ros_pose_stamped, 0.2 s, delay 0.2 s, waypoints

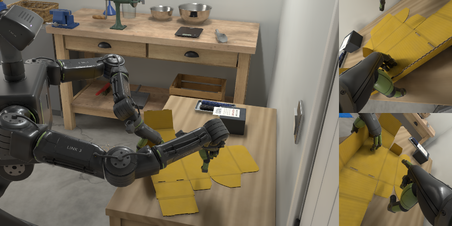R 613 -151 95, 0 1 -100, 15 99 1, 62, tips 16 17 107, 27 144 97, 6 44 74, -10 40 66, -21 39 60. L 455 27 19, -6 -3 -100, -100 4 6, 71, tips 15 -2 124, 21 -88 125, 3 -89 124, -13 -84 122, -26 -83 111. Base. Camera 307 -1212 871, 15 87 -47, 99 -16 3
right_pose: {position: {x: 0.6126, y: -0.1513, z: 0.0953}, orientation: {x: -0.076, y: -0.997, z: -0.003, w: 0.002}}
right_gripper: {position: 0.0619}
right_thumb: {thumb_x: 0.0158, thumb_y: 0.0168, thumb_z: 0.1066}
right_index: {index_x: 0.0268, index_y: 0.1437, index_z: 0.0970}
right_middle: {middle_x: 0.0061, middle_y: 0.0437, middle_z: 0.0744}
right_ring: {ring_x: -0.0099, ring_y: 0.0399, ring_z: 0.0661}
right_little: {little_x: -0.0215, little_y: 0.0392, little_z: 0.0596}
left_pose: {position: {x: 0.4551, y: 0.0271, z: 0.0193}, orientation: {x: 0.694, y: -0.719, z: -0.009, w: 0.032}}
left_gripper: {position: 0.0708}
left_thumb: {thumb_x: 0.0154, thumb_y: -0.0024, thumb_z: 0.1241}
left_index: {index_x: 0.0211, index_y: -0.0875, index_z: 0.1255}
left_middle: {middle_x: 0.0030, middle_y: -0.0888, middle_z: 0.1243}
left_ring: {ring_x: -0.0126, ring_y: -0.0842, ring_z: 0.1216}
left_little: {little_x: -0.0264, little_y: -0.0827, little_z: 0.1109}
base: {forward: 0.0000, left: 0.0000, turn_left: 0.000}

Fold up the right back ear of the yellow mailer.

right_pose: {position: {x: 0.6143, y: -0.1536, z: -0.0067}, orientation: {x: -0.077, y: -0.997, z: -0.003, w: 0.000}}
right_gripper: {position: 0.0609}
right_thumb: {thumb_x: 0.0158, thumb_y: 0.0172, thumb_z: 0.1062}
right_index: {index_x: 0.0266, index_y: 0.1430, index_z: 0.0973}
right_middle: {middle_x: 0.0059, middle_y: 0.0441, middle_z: 0.0741}
right_ring: {ring_x: -0.0100, ring_y: 0.0401, ring_z: 0.0654}
right_little: {little_x: -0.0208, little_y: 0.0393, little_z: 0.0594}
left_pose: {position: {x: 0.4526, y: 0.0273, z: 0.0094}, orientation: {x: 0.693, y: -0.719, z: -0.016, w: 0.038}}
left_gripper: {position: 0.0704}
left_thumb: {thumb_x: 0.0154, thumb_y: -0.0034, thumb_z: 0.1242}
left_index: {index_x: 0.0211, index_y: -0.0873, index_z: 0.1254}
left_middle: {middle_x: 0.0039, middle_y: -0.0873, middle_z: 0.1254}
left_ring: {ring_x: -0.0126, ring_y: -0.0839, ring_z: 0.1216}
left_little: {little_x: -0.0278, little_y: -0.0857, little_z: 0.1096}
base: {forward: 0.0001, left: 0.0000, turn_left: 0.001}
